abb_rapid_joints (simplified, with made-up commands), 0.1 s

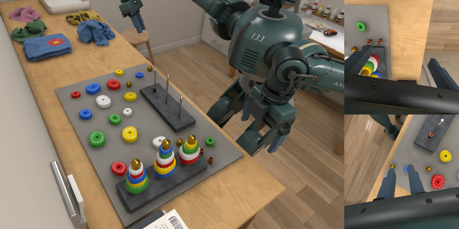R joints 122 49 -112 78 -48 108 -111, 445 -288 256, -32 25 -91, 62 79 -1, 24. L joints 7 109 13 121 117 -97 34, 312 369 239, 0 0 -100, 0 100 0, 110. Torso joints 317. Base. Camera 717 672 700, -31 -65 -69, -93 37 6
T_ROB_R: MoveAbsJ [122.0,49.4,-111.8,77.9,-48.3,107.5,-110.9], v10, fine, tool0;
T_ROB_R: g_MoveTo 24.4;
T_ROB_L: MoveAbsJ [7.2,109.4,13.5,121.1,117.5,-96.8,33.8], v10, fine, tool0;
T_ROB_L: g_MoveTo 110.0;
Set_torso [317.5];
Set_base [0.0,0.0,0.0];

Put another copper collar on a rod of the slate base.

T_ROB_R: MoveAbsJ [121.8,49.9,-111.8,77.6,-48.9,108.0,-111.8], v80, fine, tool0;
Set_base [-0.1,-0.2,0.0];
